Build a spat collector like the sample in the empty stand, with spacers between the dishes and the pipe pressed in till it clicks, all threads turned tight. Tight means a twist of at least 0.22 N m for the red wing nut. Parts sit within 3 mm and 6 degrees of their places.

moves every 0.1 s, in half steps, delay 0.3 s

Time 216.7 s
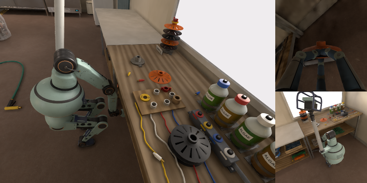C542 R519799490579549537473582450000t500492644i506501644m492504645e463683462

hold
hold
hold
hold
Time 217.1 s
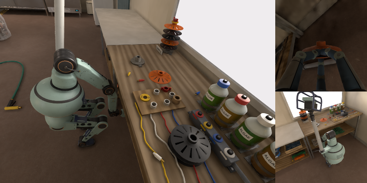C542 R519799490579549537473582450000t500492644i506501644m492504645e463683462

hold
hold
hold
hold
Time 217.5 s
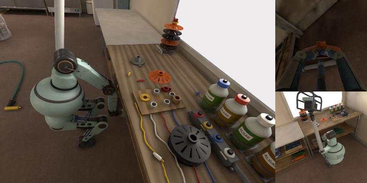C542 R519799490579549537473582450000t500492644i506501644m492504645e463683462

R497498500500496500500
R494496499500492500500
R491494502502486499500
R487494502502478499500
